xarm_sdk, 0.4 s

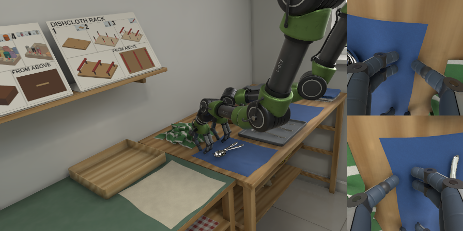R 600 -73 18, -2 0 -100, -100 0 2, 19, tips 0 -18 145, 12 17 146, -12 18 147. L 601 66 17, -2 0 -100, 100 0 -2, 19, tips 0 18 145, 12 -18 147, -12 -18 147. Base. Camera -179 923 635, 70 -62 -35, -69 -71 -12
right.set_servo_cartesian([600.2, -73.1, 17.5, 178.7, -0.1, -90.2])
right.set_gripper_position(127)
right.move_thumb(0.0, -18.2, 145.3)
right.move_index(11.5, 17.4, 146.2)
right.move_middle(-11.5, 18.0, 146.8)
left.set_servo_cartesian([600.8, 66.1, 17.3, -178.9, 0.0, 89.8])
left.set_gripper_position(130)
left.move_thumb(0.0, 18.4, 145.1)
left.move_index(11.5, -18.0, 146.7)
left.move_middle(-11.5, -17.9, 146.7)
base.move(0.0, 0.0, 0.0)

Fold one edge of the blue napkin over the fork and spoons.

right.set_servo_cartesian([593.4, -73.0, 14.3, 178.3, -0.1, -90.2])
right.set_gripper_position(24)
right.move_thumb(0.0, -10.6, 145.4)
right.move_index(11.5, 9.6, 146.7)
right.move_middle(-11.5, 9.0, 146.8)
left.set_servo_cartesian([594.8, 65.9, 13.9, -178.5, 0.0, 89.8])
left.set_gripper_position(29)
left.move_thumb(0.0, 10.8, 145.6)
left.move_index(11.5, -9.4, 146.8)
left.move_middle(-11.5, -9.4, 146.8)
base.move(0.0, 0.1, 0.0)
